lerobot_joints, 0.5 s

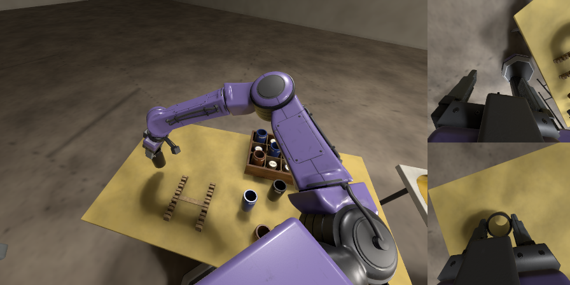R joints 110 19 56 85 -64 -50 37, 610 -26 172, 33 25 -91, 62 -79 1, 53. L joints 170 89 29 123 -29 -133 84, 379 377 302, 0 0 -100, 0 -100 0, 94. Torso joints 769. Base. Head -29 49. Camera 119 -38 702, 58 -32 -75, -48 -87 0
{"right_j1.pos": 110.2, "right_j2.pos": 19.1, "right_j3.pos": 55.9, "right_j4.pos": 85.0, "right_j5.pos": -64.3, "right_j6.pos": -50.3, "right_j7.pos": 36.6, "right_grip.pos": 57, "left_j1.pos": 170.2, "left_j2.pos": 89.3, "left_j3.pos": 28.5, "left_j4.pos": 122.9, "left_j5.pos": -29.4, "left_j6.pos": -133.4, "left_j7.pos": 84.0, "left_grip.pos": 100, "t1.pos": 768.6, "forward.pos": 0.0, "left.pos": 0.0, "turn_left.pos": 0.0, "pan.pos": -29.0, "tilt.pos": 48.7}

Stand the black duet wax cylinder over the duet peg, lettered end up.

{"right_j1.pos": 123.6, "right_j2.pos": 44.3, "right_j3.pos": 46.1, "right_j4.pos": 107.6, "right_j5.pos": -70.3, "right_j6.pos": -51.6, "right_j7.pos": 42.0, "right_grip.pos": 49, "left_j1.pos": 170.2, "left_j2.pos": 89.4, "left_j3.pos": 28.5, "left_j4.pos": 123.0, "left_j5.pos": -29.6, "left_j6.pos": -133.4, "left_j7.pos": 84.0, "left_grip.pos": 100, "t1.pos": 769.6, "forward.pos": 0.2, "left.pos": 0.1, "turn_left.pos": 0.0, "pan.pos": -28.9, "tilt.pos": 48.7}
